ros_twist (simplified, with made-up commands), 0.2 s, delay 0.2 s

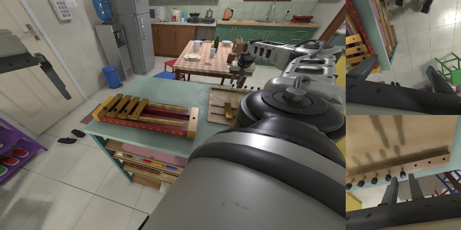R 210 -798 77, 11 -24 -97, 91 41 0, 25. L 428 -21 275, 0 0 -100, 0 100 0, 110. Base. Head -51 44. Camera 92 -63 428, 45 -55 -70, -77 -63 0

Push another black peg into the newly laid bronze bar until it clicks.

right_twist: {linear: {x: 0.001, y: 0.001, z: -0.004}, angular: {x: 0.00, y: 0.00, z: 0.00}}
right_gripper: {position: 0.025}
left_twist: {linear: {x: 0.000, y: 0.000, z: 0.000}, angular: {x: 0.00, y: 0.00, z: 0.00}}
left_gripper: {position: 0.110}
cmd_vel: {linear: {x: 0.000, y: 0.000}, angular: {z: 0.00}}
head: {pan: 0.00, tilt: 0.00}
